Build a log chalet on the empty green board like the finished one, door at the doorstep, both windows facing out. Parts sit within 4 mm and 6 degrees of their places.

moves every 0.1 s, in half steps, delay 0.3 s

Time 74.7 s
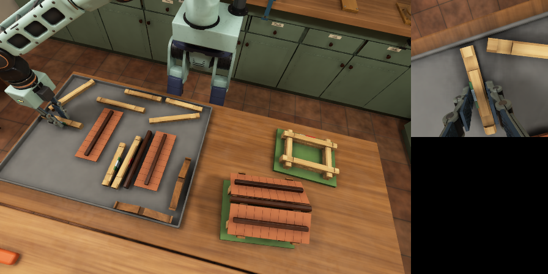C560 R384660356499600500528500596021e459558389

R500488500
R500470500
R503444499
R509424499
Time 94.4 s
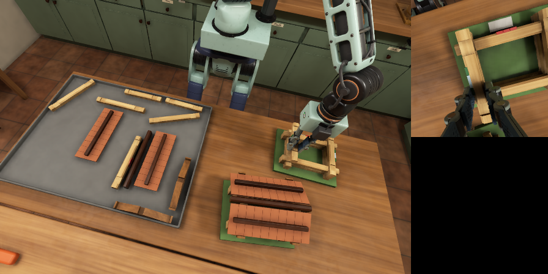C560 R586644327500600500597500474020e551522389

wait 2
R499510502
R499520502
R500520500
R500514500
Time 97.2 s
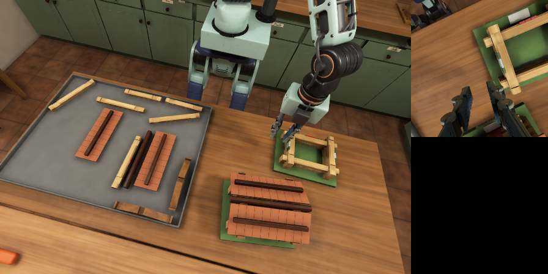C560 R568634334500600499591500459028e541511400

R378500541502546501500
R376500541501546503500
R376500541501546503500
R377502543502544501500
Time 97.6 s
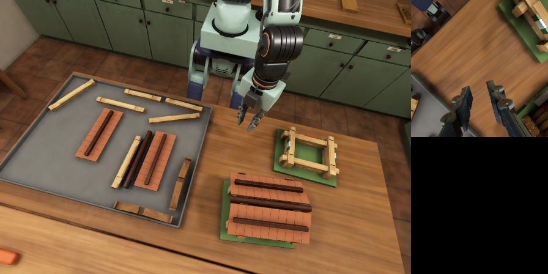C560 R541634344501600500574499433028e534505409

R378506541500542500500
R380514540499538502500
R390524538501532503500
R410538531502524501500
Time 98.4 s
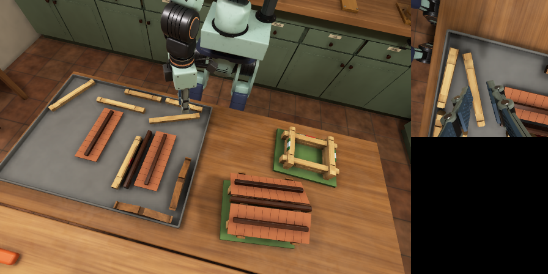C560 R491639361501600500525500403028e518505415

R497530503
R500516500
hold
R501500498500500500500
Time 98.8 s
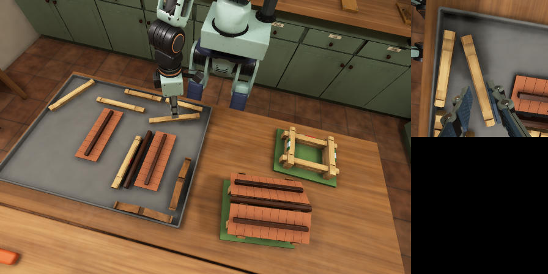C560 R484650364500600500519500402028e513509408

hold
hold
R500512500
R502528501500502500500
R500538500
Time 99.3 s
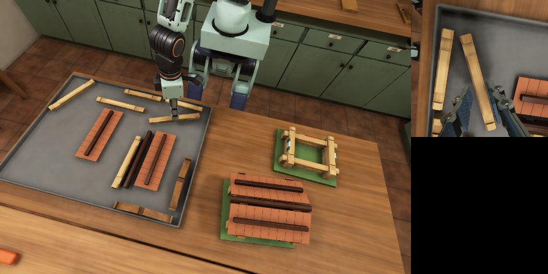C560 R484652364500600500519500402028e512510406

R500536500
R500522500
hold
hold
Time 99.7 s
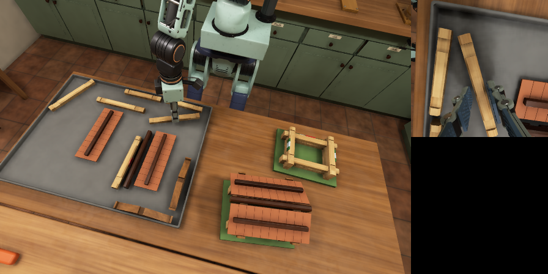C560 R484657364500600500518500402028e511513403

R500500500
R500500500500500500472
hold
hold
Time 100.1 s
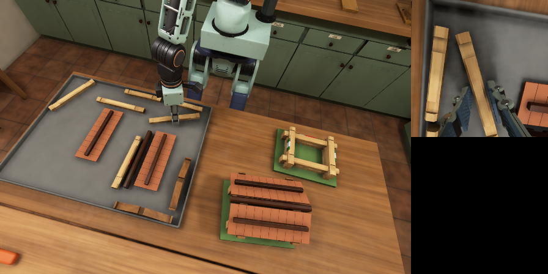C560 R484660364500600500518500402028e510514402

hold
hold
hold
R500498500
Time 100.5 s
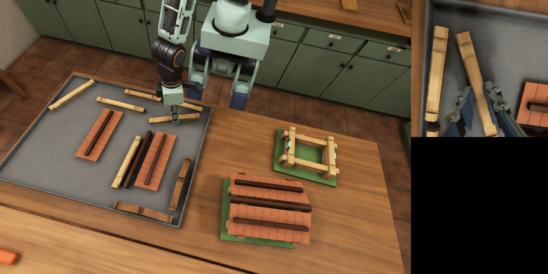C560 R484660364500600500518500402019e510514402

R500480500
R500458500
R505434498
R516418493
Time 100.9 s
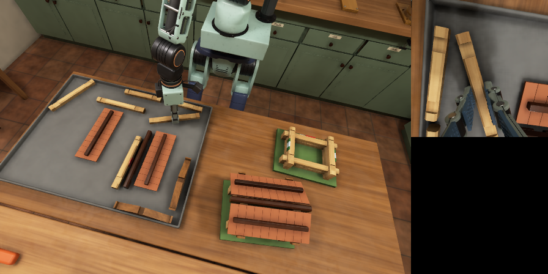C560 R484659364500600500518500402019e510514402

R543408485502504501500
R569412474502508501500
R595432463500510500500
R610458458501510498500
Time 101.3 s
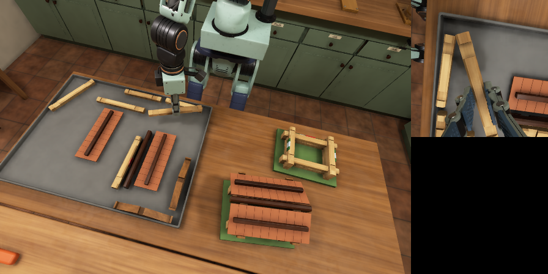C560 R487644363500600500517500402019e515508410

R617480454501512498500
R620492453501514498500
R623498452499514497500
R622500454499514497500e545512473
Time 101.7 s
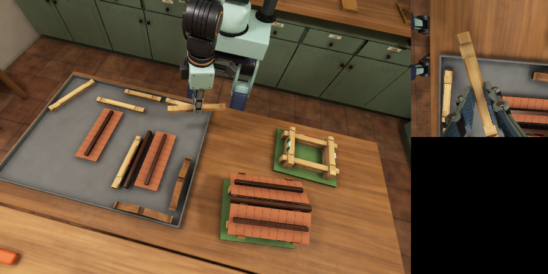C560 R508631355499600500510500401019e526502417

R619502455498514499500
R620500453498514499500
R620500453500516500500
R621500451501516498500
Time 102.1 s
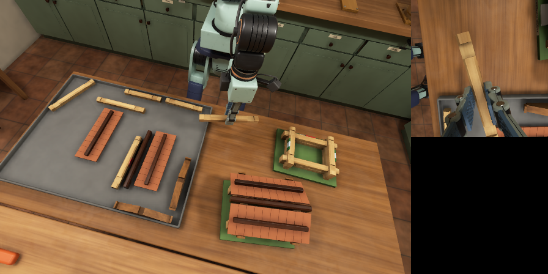C560 R534631344500600500499500400019e535504412

R623500452499514497500
R622500454498514499500
R621502456498512499500
R619506455498512499500
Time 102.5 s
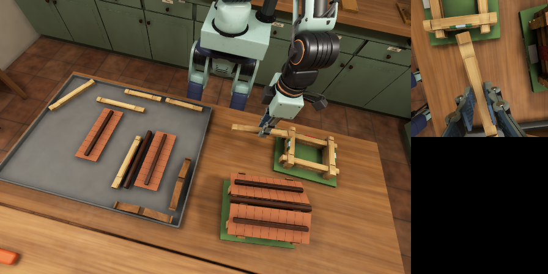C560 R559631334499600501488501401019e545509404

R608512457499510497500
R597518461499508497500
R579528469499506497500
R559534476498504499500
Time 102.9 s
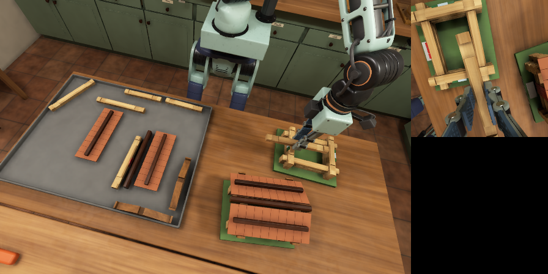C560 R585631324499600500479500402019e557517396

R535538484
R516536491e519522490
R505526498
R500512500
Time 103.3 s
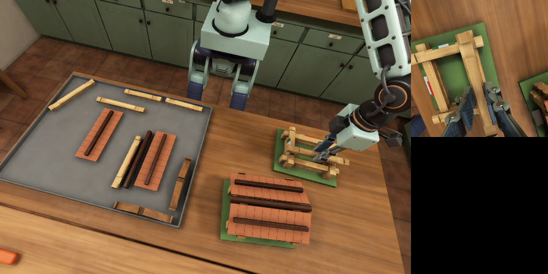C560 R601638318499600500475500403019e566528389

R497506501
hold
R500500500
hold
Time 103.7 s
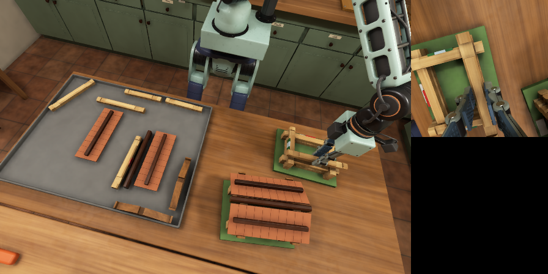C560 R602643317499600500475500403019e569531387

hold
hold
R500510500
R500518500
R500520500
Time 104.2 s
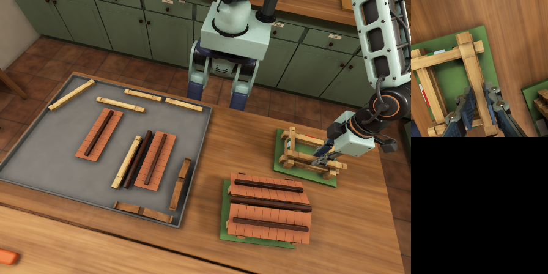C560 R602643317499600500475500403019e569531387

R500514500501502498500
R500510500
R500510500500500500500
hold
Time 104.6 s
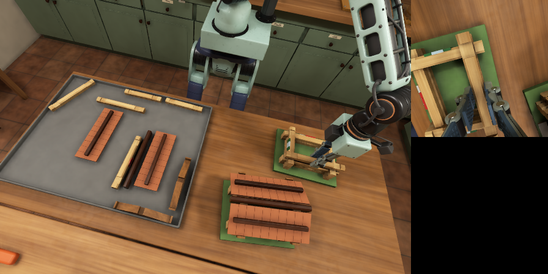C560 R602646317499600500475500403019e569532386

hold
hold
hold
hold
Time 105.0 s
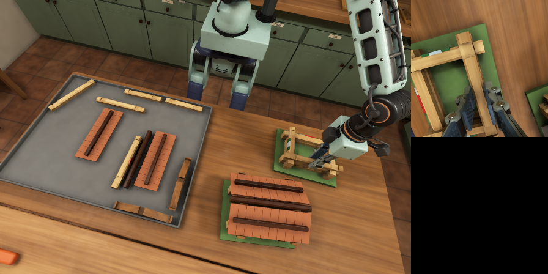C560 R602648317500600500475500403019e570533385

R500500500500500500510
R500500500500500500507
hold
hold
R500490500
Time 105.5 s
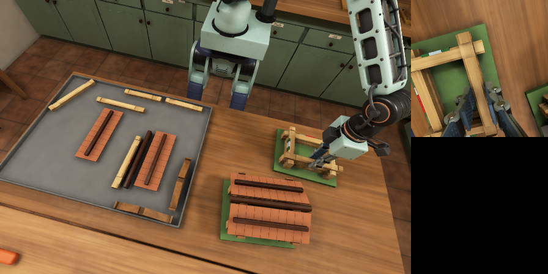C560 R602648317500600500475500403025e570533385

R500470500
R489450500500502500500
R473436502500504500500
R443440503500510500500
R408452504502518501500
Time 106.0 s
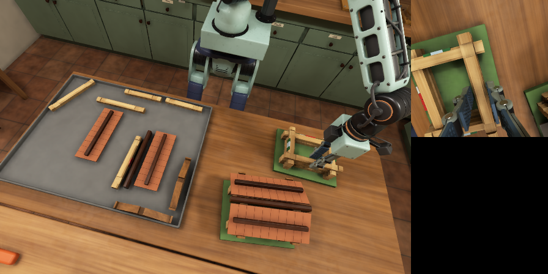C560 R602645317500600500475500403026e569532386

R385470508503526499500
R379484507503530499500
R376494508502532501500
R375498506502536501500
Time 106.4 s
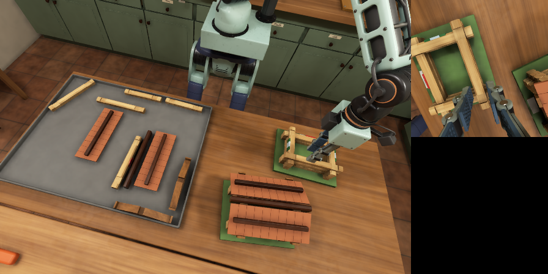C560 R590633318500600500467500406026e562523391

R375500506503538499500e462484509
R377500507503540499500
R377500507502540501500
R377500507502542501500
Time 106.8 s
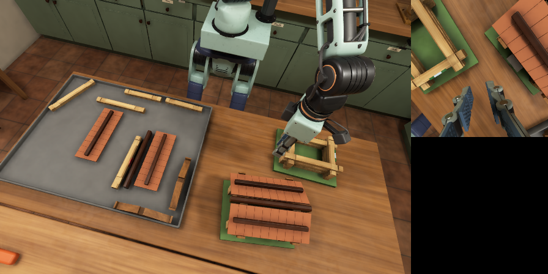C560 R564631320501600501445501416026e551517394

R376500508503544499500
R376500508501544498500
R374500508500542500500
R377500507500542500500
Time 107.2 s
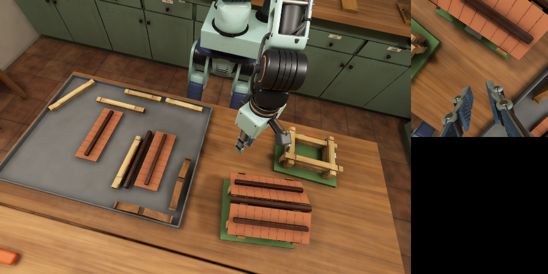C560 R537630321502600502423503437026e542515395

R375502506501544498500
R377500507501542498500
R376500508501540498500e457522483
R374500508500538500500
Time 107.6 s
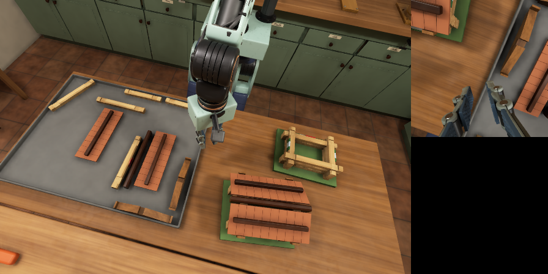C560 R510630323504600501406504465026e532516394

R377504507500536500500
R377510507500534500500
R383522507500530500500
R395536505500526500500
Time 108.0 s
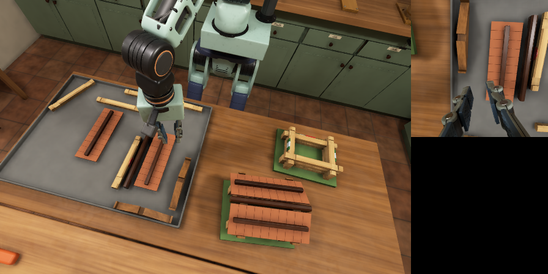C560 R483631325506600500400506495026e522520390

R414548504500522500500
R439560501497516501500
R465562501497510501500
R487554499499504502500
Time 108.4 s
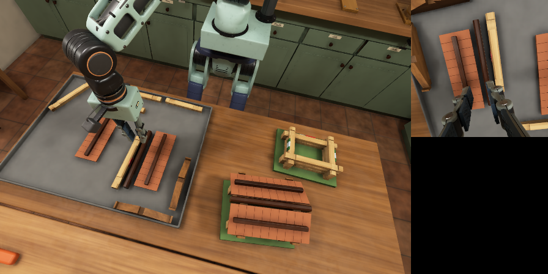C560 R458635327507600499402507518026e508530386

R496542499
R501528498
R500514500
hold
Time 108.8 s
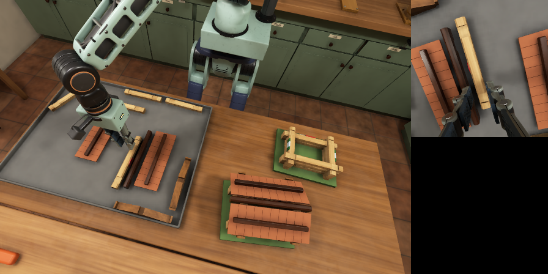C560 R449647327507600498404507526026e501538382

hold
R503500499
hold
R500500500
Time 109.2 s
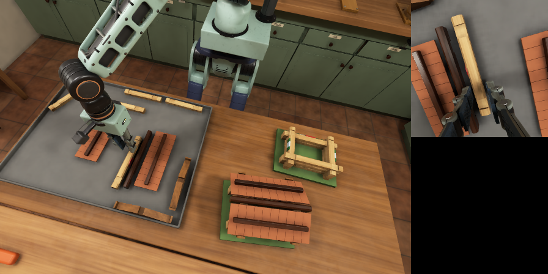C560 R449651327506600498404507526026e501540381

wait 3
R498502499
R499506497500498500500
R501514498
R503520499
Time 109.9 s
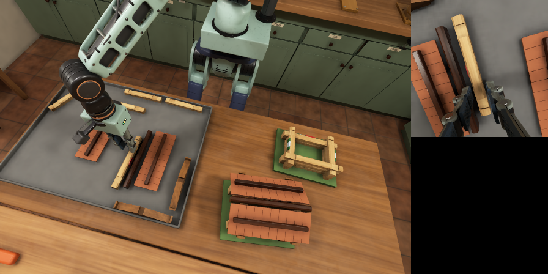C560 R449651327506600498404506526026e501540381

R502522501
R500522500
R500522500
R503522499
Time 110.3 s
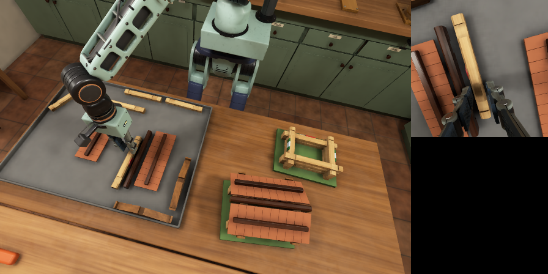C560 R449654327506600499403507525026e500541381

R502518501
hold
hold
hold
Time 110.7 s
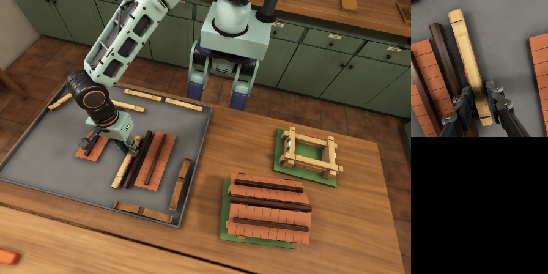C560 R449659327506600499403506525026e499544380

R498500499500500500474
hold
R500500500
hold
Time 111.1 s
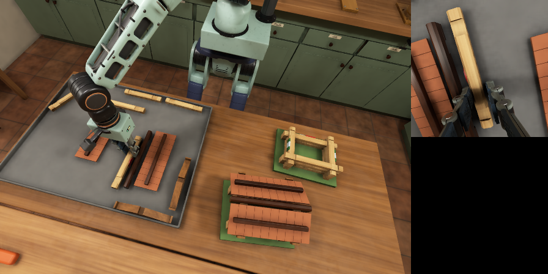C560 R449660327506600498403506525026e499544380

hold
hold
R500488500
R500468500
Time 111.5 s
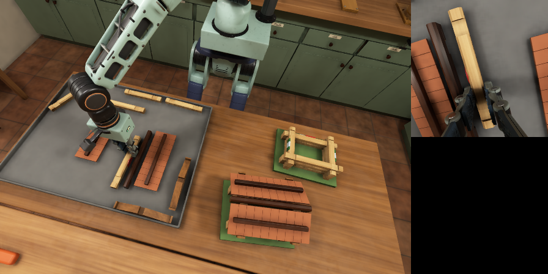C560 R449660327506600498403506525019e499544380

R502444501e516474509
R504426501
R515406500500496500500
R529390503500488500500
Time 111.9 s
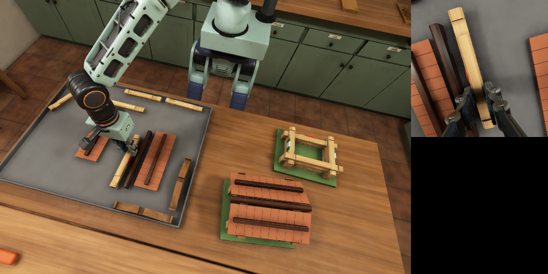C560 R449657327506600498403506525019e500542380

R553390506501480498500
R578404510503476499500
R599430512502472501500
R615456514502468501500
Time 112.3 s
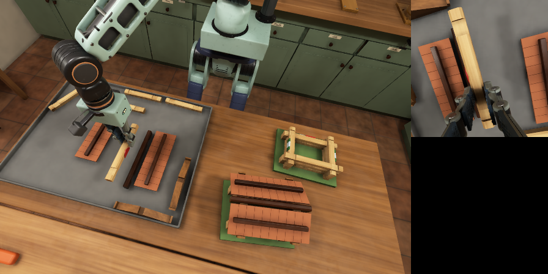C560 R452637327506600498402506521019e505532385

R623476515501464498500
R626490514501462498500
R628498515503462499500e553468530
R630500513503460499500e552472527
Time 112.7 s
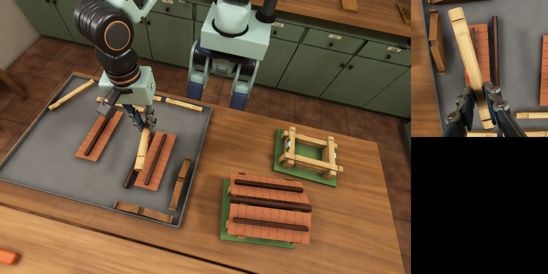C560 R473621329506600499400506501019e518518394

R628500513501458498500e545476529
R625500516501458498500
R627500516501458498500
R628500515500458500500
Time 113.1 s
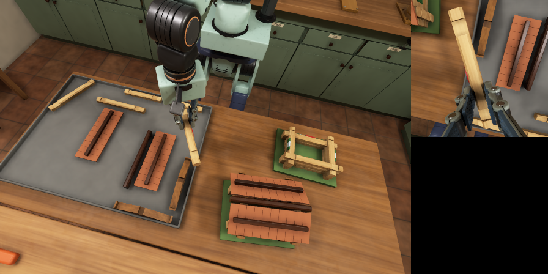C560 R500620332506600502404506472019e529510402

R628500515500458500500
R628500515501458498500
R626498514501458498500
R628498515501460498500
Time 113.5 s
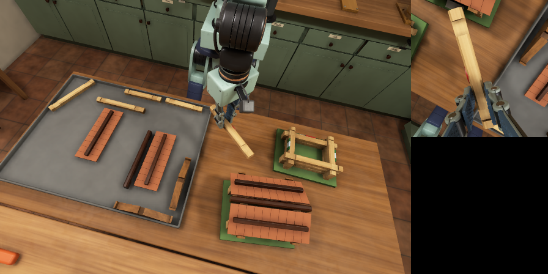C560 R528620335505600504418506444019e537506408

R628500515500462500500
R626502514500464500500
R626508514501466498500
R626518514501470498500
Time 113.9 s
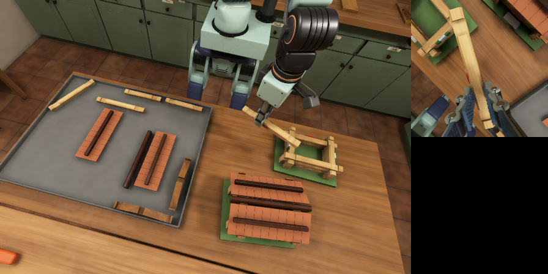C560 R555620338504600505439506421019e545505410

R615534514501474498500e551524480
R597550511499478497500
R572560507499482497500
R545566505498488499500
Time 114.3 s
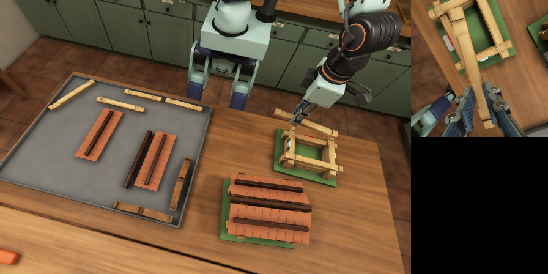C560 R583622341502600507461507408019e553508407

R523560503
R510550502
R503534499
R500518500501498498500
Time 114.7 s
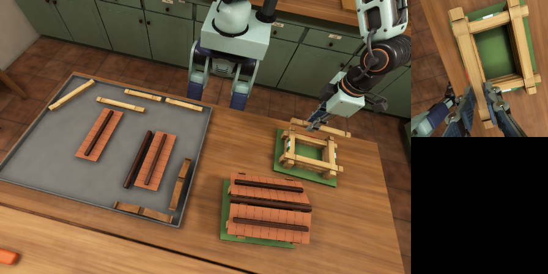C560 R599634342501600507474507404019e563515401

R498508499
hold
R500500500
hold
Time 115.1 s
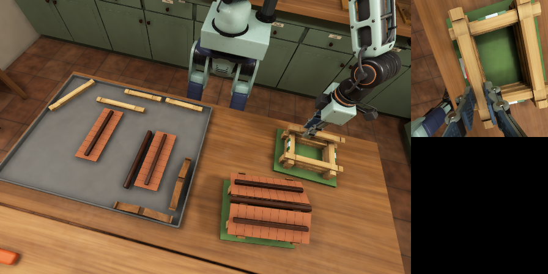C560 R600642343501600507475507403019e564518398

hold
R501506503492502503500
R503512503486502503500
R503512503488500502500
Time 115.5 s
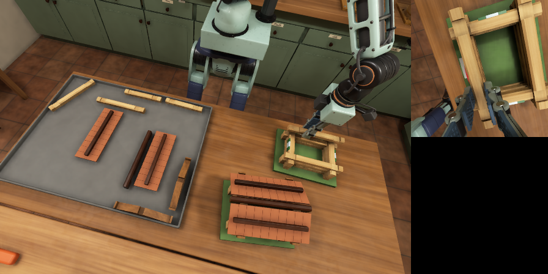C560 R600642343502600507475507403019e564518398

R500510500
R499510497
R498510499
R500510500
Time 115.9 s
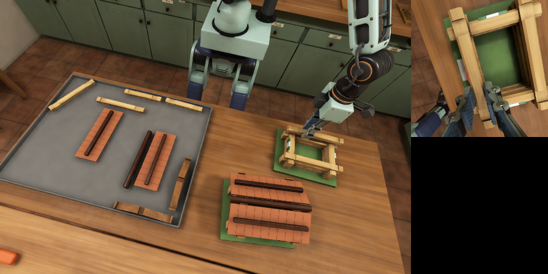C560 R601645343500600500474500403019e566517400

R499510502
hold
R500502500
hold
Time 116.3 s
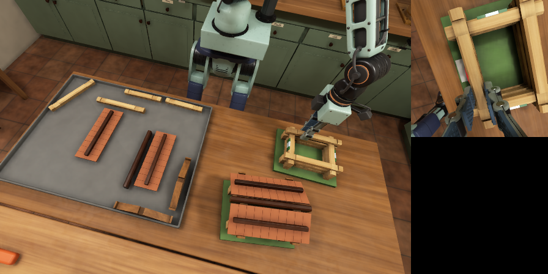C560 R601647343500600500474500403019e567518399

hold
hold
R500500500500500500510
R500500500500500500507
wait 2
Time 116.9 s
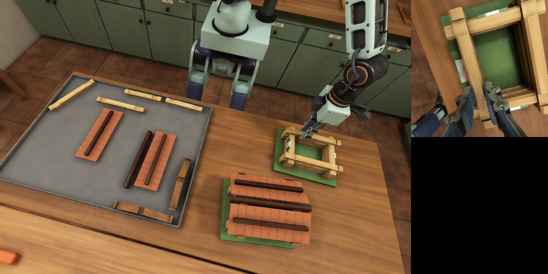C560 R601647343500600500474500403019e567518399

R500496500
R500480500
R496462499
R476448490
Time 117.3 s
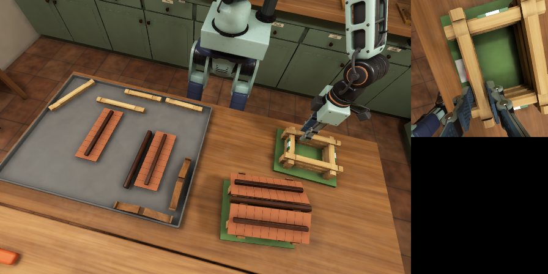C560 R601647343500600500474500403026e567518399

R451446483
R419456472
R394470468
R383484470
